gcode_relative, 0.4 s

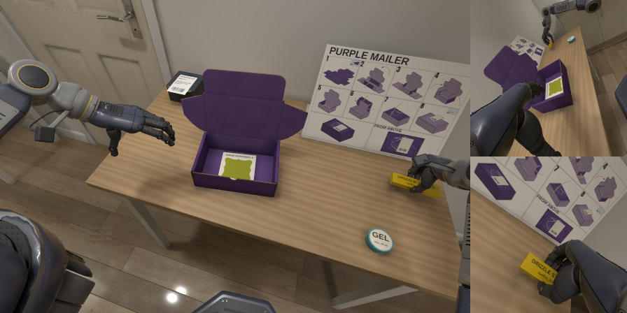R 544 -406 829, 0 0 -100, 98 -18 0, 31, tips 16 24 124, 21 70 125, 4 70 125, -13 69 122, -28 67 109. L 418 315 948, 5 -13 -99, -34 93 -13, 96, tips 16 25 115, 21 -118 116, 4 -120 117, -12 -120 113, -28 -115 95. Base. Head 12 52. Camera 107 16 1385, 60 13 -79, 21 -98 0

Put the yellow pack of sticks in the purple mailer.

T1 G91 G1 X-4.2 Y32.1 Z67.9 A-0.1 B-0.1 C7.4 S15.5
